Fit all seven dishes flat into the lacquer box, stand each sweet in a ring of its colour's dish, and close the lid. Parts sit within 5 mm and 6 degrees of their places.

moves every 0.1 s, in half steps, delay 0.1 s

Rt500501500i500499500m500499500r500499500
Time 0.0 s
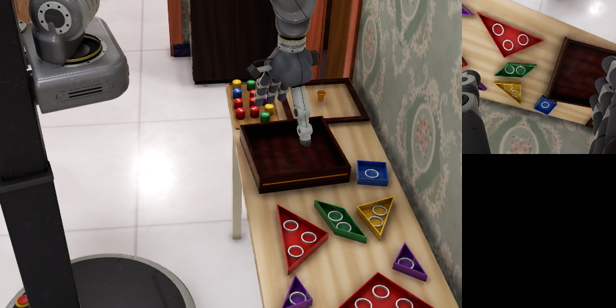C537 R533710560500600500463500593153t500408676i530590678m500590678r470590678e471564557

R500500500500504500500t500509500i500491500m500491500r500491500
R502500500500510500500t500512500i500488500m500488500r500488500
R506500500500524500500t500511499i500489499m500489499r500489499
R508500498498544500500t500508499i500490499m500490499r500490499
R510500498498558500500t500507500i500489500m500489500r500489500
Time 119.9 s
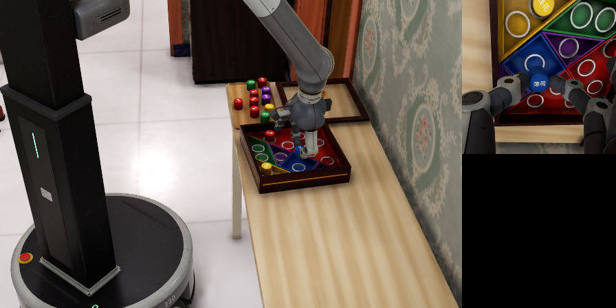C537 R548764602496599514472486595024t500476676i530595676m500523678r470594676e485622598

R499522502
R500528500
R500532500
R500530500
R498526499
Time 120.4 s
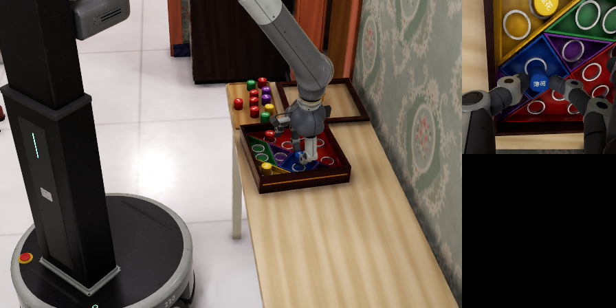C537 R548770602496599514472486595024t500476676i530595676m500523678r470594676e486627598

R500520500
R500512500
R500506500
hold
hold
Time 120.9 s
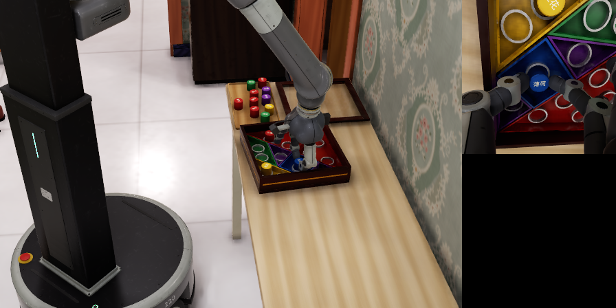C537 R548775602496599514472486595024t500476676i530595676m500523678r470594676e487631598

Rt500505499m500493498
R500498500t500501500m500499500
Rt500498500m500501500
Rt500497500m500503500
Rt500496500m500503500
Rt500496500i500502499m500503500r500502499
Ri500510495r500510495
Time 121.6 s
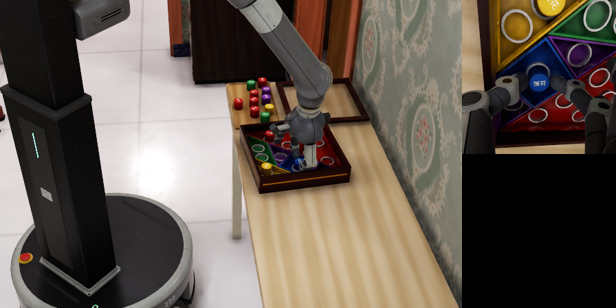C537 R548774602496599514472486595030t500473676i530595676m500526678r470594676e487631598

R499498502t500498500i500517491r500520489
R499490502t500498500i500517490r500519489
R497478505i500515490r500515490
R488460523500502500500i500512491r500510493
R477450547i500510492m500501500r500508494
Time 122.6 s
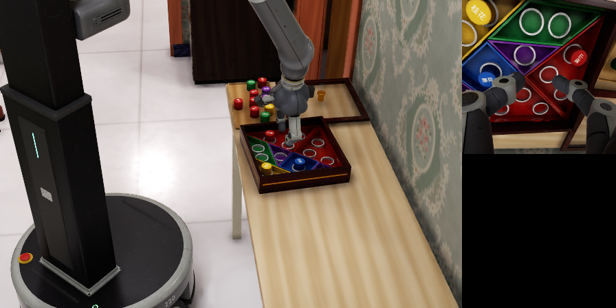C537 R538764623497599514474485595036t500469676i530624658m500529678r470624657e487613606

R449500600501502503500r500500499
R451500599501502503500
R451500599502504501500r500501499
R451500599r500505496
R451500599500502500500r500505496
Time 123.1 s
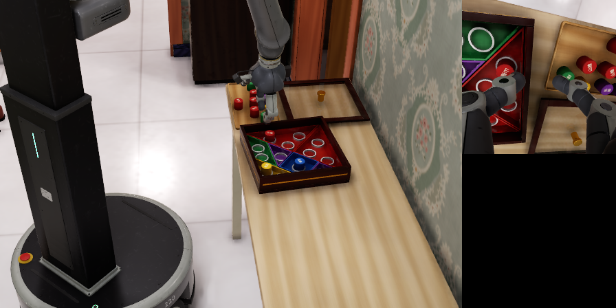C537 R525764651497599514477485596037t500469676i530624657m500529678r470620661e490605624

R451500599500502500500r500503497
R451500599500502500500
R456504588500502500500
R462508575500502500500r500503497
R475516548
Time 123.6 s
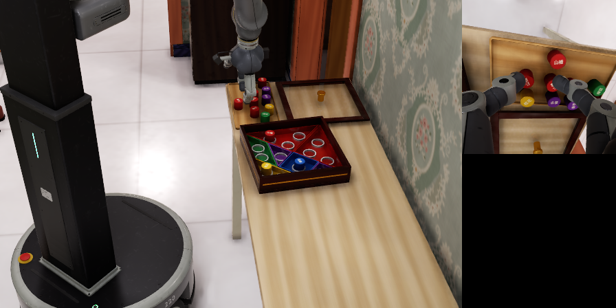C537 R512765677497599514479486597037t500469676i530624657m500529678r470622659e492602647

R487520525
R496512510
hold
R500500500
hold
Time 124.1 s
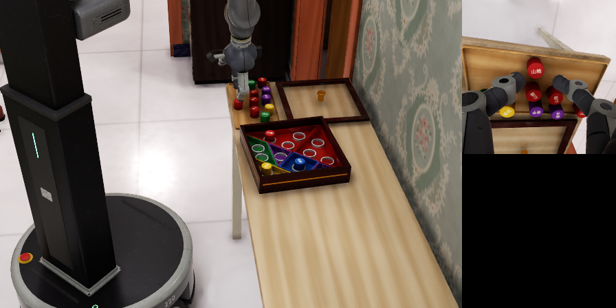C537 R508768685497599514480486597037t500469676i530624657m500529678r470622659e492604655

R500502500
R500514500
R500526500
R500532500
R501532498
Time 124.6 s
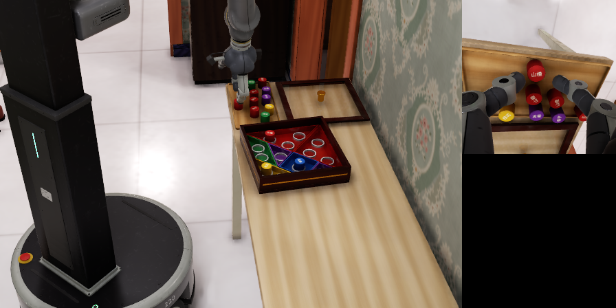C537 R508771685497599514480485597037t500469676i530624657m500529678r470622659e494607655

R501526498
R500518500
hold
R498502499
hold
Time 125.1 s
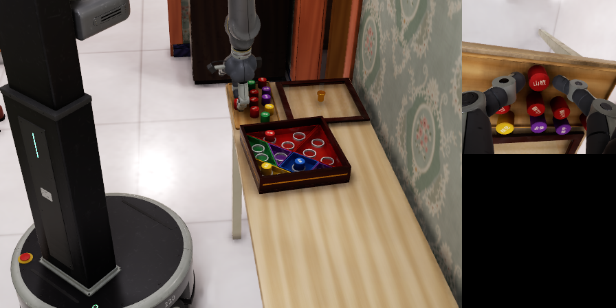C537 R508777685497599514480485597037t500469676i530624657m500529678r470622659e496613656

hold
Rt500505500m500496500r500502498
Rm500495500
Rt500506500m500495500
Rt500505500m500495500
Rt500505500m500495500
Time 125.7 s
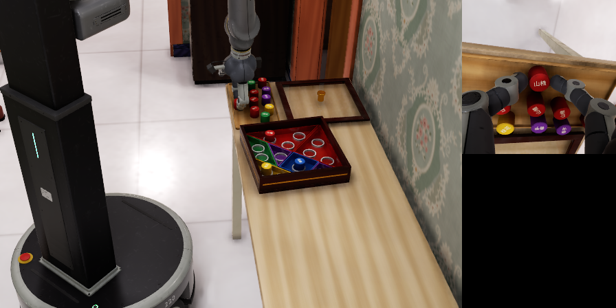C537 R508777684497599514480485597028t500474676i530624657m500525678r470621660e496613656

Rt500502499m500496499
R499500502t500505498i500495504m500491497r500500499
Rt500509496i500493506m500485494r500496503
Ri500493506r500493506
Rt500511497i500492506m500485495r500494505
Rt500510497i500492506r500495503
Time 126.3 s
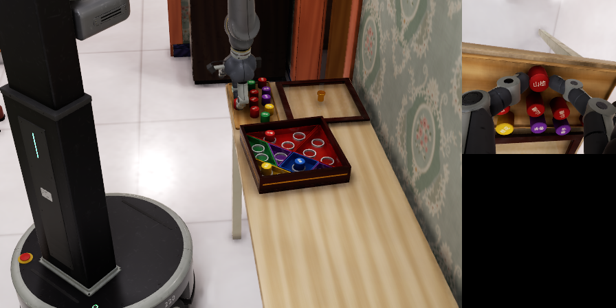C537 R508777685497599514480486597024t500476676i530619662m500522678r470615666e496613656

Ri500492506r500496503
Ri500492505r500497502
R500498500i500492505
R501490498i500492505
R505478496500502500500i500492505
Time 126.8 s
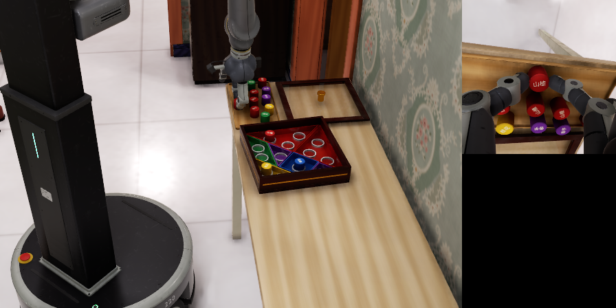C537 R508777685497599514480485597024t500476676i530607670m500522678r470608670e495613656

R517454485502504501500i500493504r500499501
R533434471502506501500
R553436450500510500500
R569450435499512502500i500498501r500500499
R578472429499512502500
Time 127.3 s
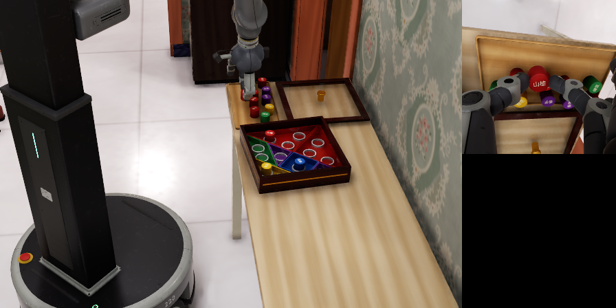C537 R515764678498599515485485598024t500476676i530599675m500522678r470606671e492602647

R581492424500514500500e503516443
R580500425500514500500e505526447
R582500426500514500500e505528451
R581500424501516498500e504532456
R581500424501516498500
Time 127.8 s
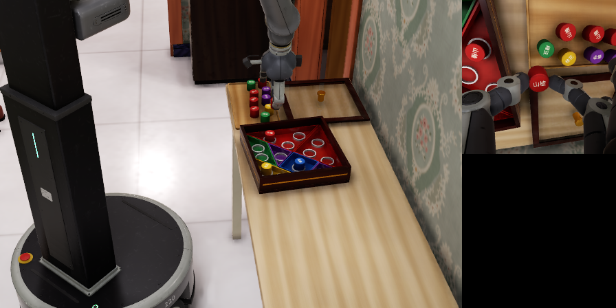C537 R537761657499599515498485599024t500476676i530597676m500522678r470602674e492606631

R579500424500514500500
R578500426498514499500
R573502433499512497500
R561504444499510497500
R540512464498508499500
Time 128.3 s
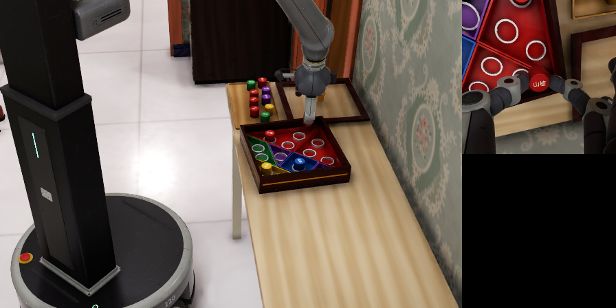C537 R559761637501599515511485598024t500476676i530597676m500522678r470602674e494618621

R519516481
R507512497
hold
R500500500
hold
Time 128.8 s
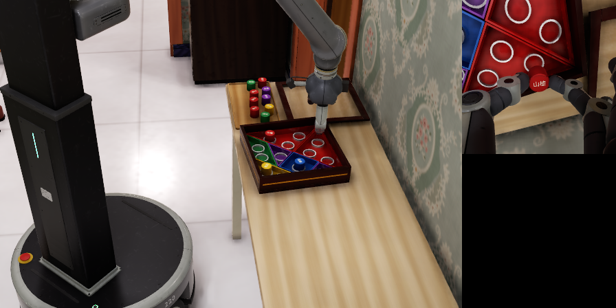C537 R565764632502599514515486598024t500476676i530597676m500522678r470602674e495624620

R500502500
R500510500
R500522500
R500530500
R500532500
R498530499
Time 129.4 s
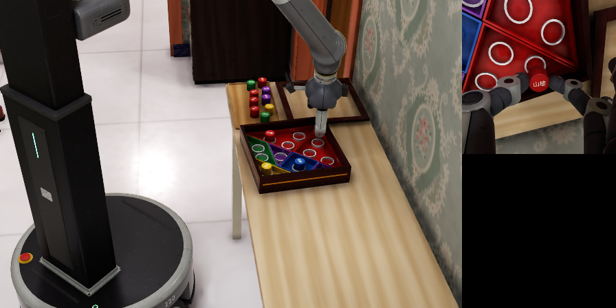C537 R565768632502599514515486598024t500476676i530597676m500522678r470602674e496628620

R500526500
R499520502
R500510500
R500504500
hold
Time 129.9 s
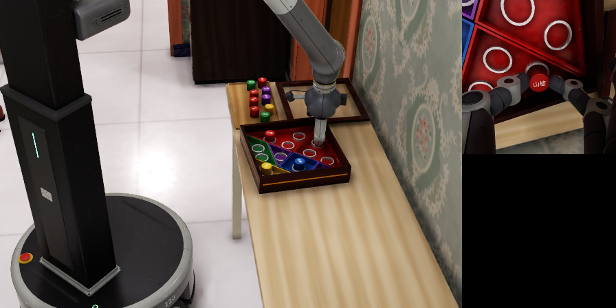C537 R565774632502599514515486598024t500476676i530597676m500522678r470602674e497633620

hold
hold
R500498500502500501500t500505498m500493498r500503498
Rt500499500m500499500r500501500
R499498497t500498500m500501500
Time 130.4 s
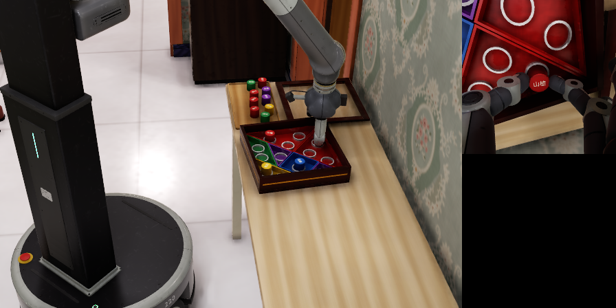C537 R565774632502599515515485598024t500475676i530597676m500523678r470601674e497633620

R498498499t500497500m500503500
R499500502t500497500m500504500
Rt500496500i500502499m500504500
R500500500i500510494r500508495
Ri500516490r500513492
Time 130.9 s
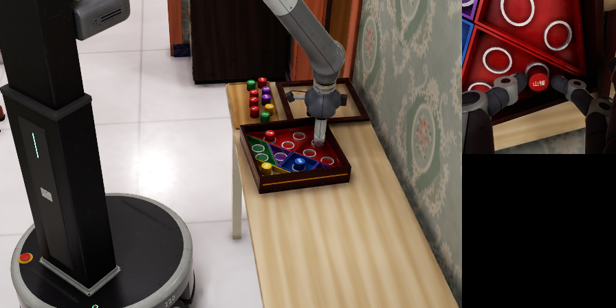C537 R565774632502599515515485598033t500471676i530598675m500527678r470603674e497633620

R498494499i500516490r500515489
R499484502i500516489r500508494
R494468517i500513490r500505496
R485452538500502500500r500505496
R473454561
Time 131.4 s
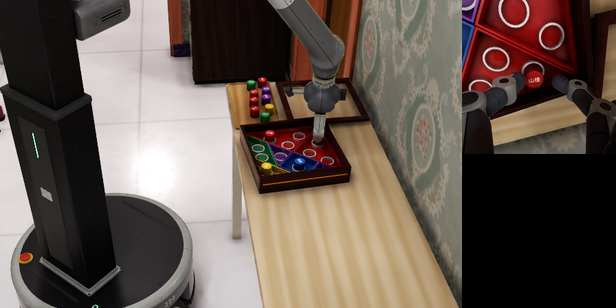C537 R564769634502599515515485598036t500470676i530621660m500528678r470614666e496629620

R464474584500502500500i500503498r500505496
R458492596500502500500r500505496
R455498602500504500500r500505496
R455498602r500505496
R456500603499502502500i500502498r500505495
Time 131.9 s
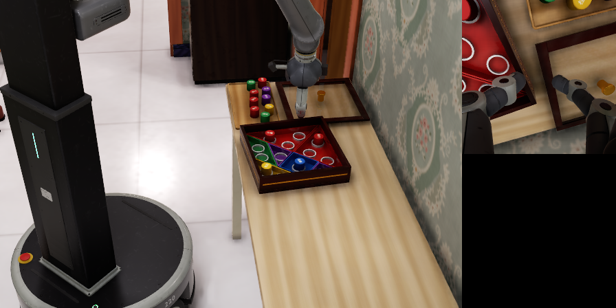C537 R553764659503599515518485597036t500470676i530623658m500528678r470620661e496616633

R456500603499502502500r500504496
R456500603500502500500r500504496
R454500603502504501500
R454500603
R455498604500502500500
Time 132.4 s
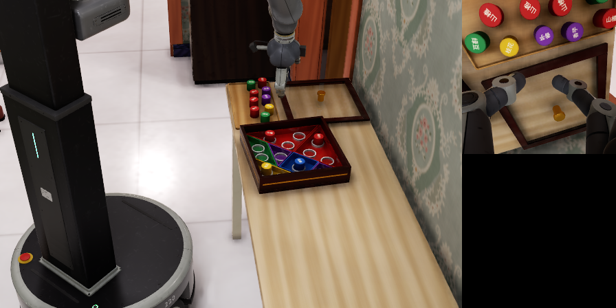C537 R541764687503599515521485597036t500470676i530623659m500528678r470620661e495611653

R455500604500502500500
R458502596500502500500
R463506585500502500500
R471512565
R483520539
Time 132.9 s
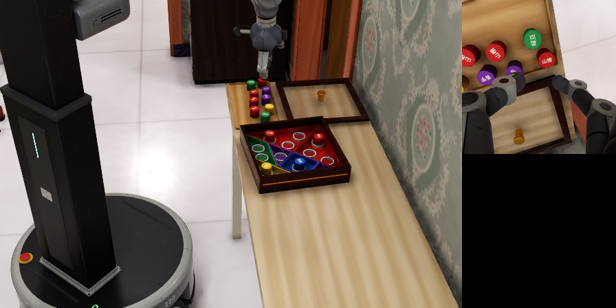C537 R530765713503599514523485596036t500470676i530623659m500528678r470621661e490609674

R492518516
hold
hold
hold
hold
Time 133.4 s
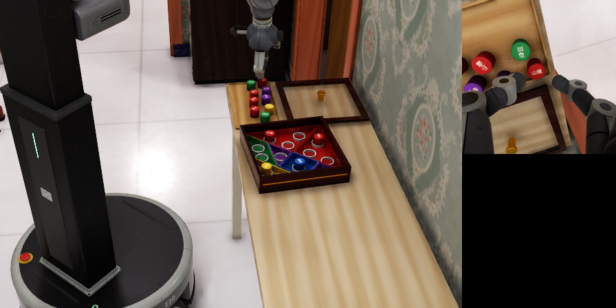C537 R528768717503599514523485596036t500470676i530623659m500528678r470621661e490612679

R502514501
R502526501500502500500
R500534500
R501532498
R499526497
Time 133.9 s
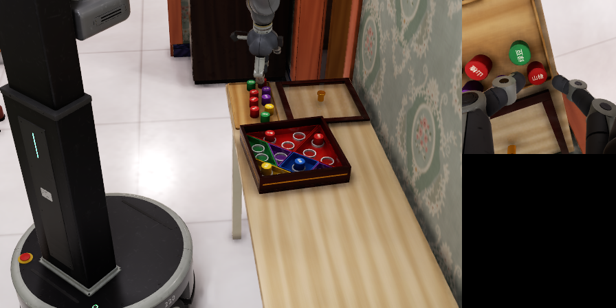C537 R528774717503599514524485596036t500470676i530623659m500528678r470621661e491616680

R501516498
R500508500
hold
hold
Rt500505500i500502498m500495500r500504496
hold
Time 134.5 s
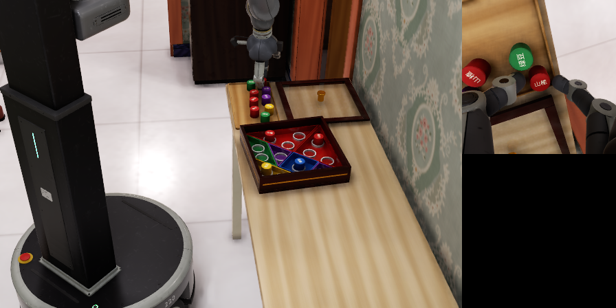C537 R528777717503599514524485596036t500470676i530623659m500528678r470621661e492620680

Rt500505500m500495500
Rt500505500i500502498m500495500
Rt500501500m500499500
R499500502t500504499i500501499m500494498r500504497
Rt500507497i500498502m500488495r500500499
Rt500510496i500494505m500484494r500495504
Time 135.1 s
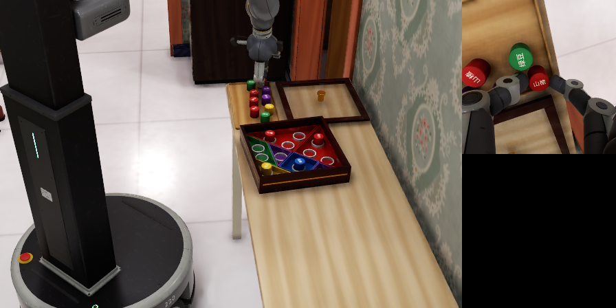C537 R528777717503599514524485596026t500474676i530621660m500523678r470621660e492620680

Ri500492507m500486495r500492506
Rt500510497i500491506m500486496r500492506
Ri500493505r500492506
Ri500493505r500492505
Ri500492505r500492505
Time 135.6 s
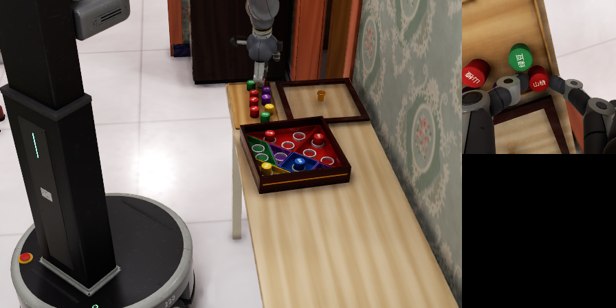C537 R528777717503599514524485596024t500475676i530611668m500522678r470611668e492620680

R500498500i500495503r500492505
R501490498i500499500r500492504
R502478494i500498501
R507452478500506500500
R512432455500514500500i500495502r500495502
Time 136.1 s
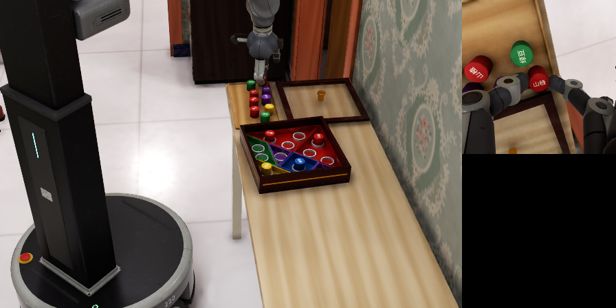C537 R528773716503599514524485596024t500475676i530604672m500522678r470599674e492618679

R523436427500522500500
R529452405500528500500i500497501
R533476395500530500500i500495502r500498501
R532492393500530500500
R531500392501532503500
